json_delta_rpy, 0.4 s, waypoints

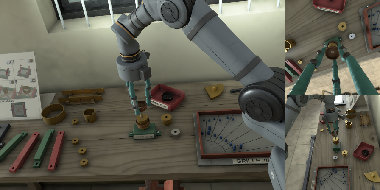R 505 -396 973, 0 -1 -100, -95 -32 0, 51. Camera 349 396 1626, 14 -79 -60, -99 -7 -13

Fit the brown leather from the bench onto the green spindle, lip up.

{"arm": {"position": {"x": 0.0, "y": 0.0, "z": -6.0}, "grip": 0.37}}
